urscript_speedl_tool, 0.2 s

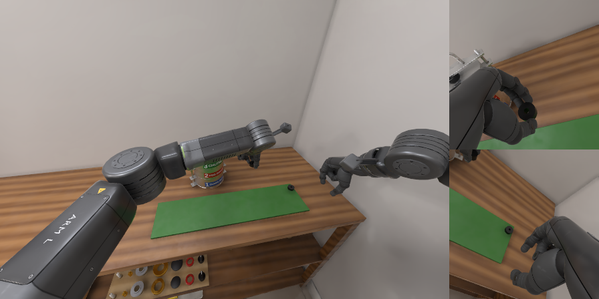R 322 351 326, 0 100 0, -10 0 100, 17, tips 15 25 124, 15 71 126, 6 43 75, -10 40 66, -21 39 59. L 113 376 475, 23 97 9, 36 0 -93, 22, tips 15 -27 124, 24 -64 125, 6 -65 125, -10 -42 56, -22 -42 51. Base. Head -1 29. Camera 553, 0 55 84, 100 0 0

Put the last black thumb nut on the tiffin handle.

speedl(in_tool([0.000, 0.000, 0.000, 0.00, 0.00, 0.00]), a=5) # right
rq_move(211) # right
set_thumb([0.000, 0.000, 0.000]) # right
set_index([0.000, 0.000, 0.000]) # right
set_middle([0.000, 0.000, 0.000]) # right
set_ring([0.000, 0.000, 0.000]) # right
set_little([0.000, 0.000, 0.000]) # right
speedl(in_tool([-0.020, -0.023, -0.156, 0.18, 0.01, -0.73]), a=5) # left
rq_move(234) # left
set_thumb([0.000, 0.000, 0.000]) # left
set_index([0.000, 0.000, 0.000]) # left
set_middle([0.000, 0.000, 0.000]) # left
set_ring([0.000, 0.000, 0.000]) # left
set_little([0.000, 0.000, 0.000]) # left
set_base([0.000, 0.000, 0.00])
set_head([0.00, 0.00])
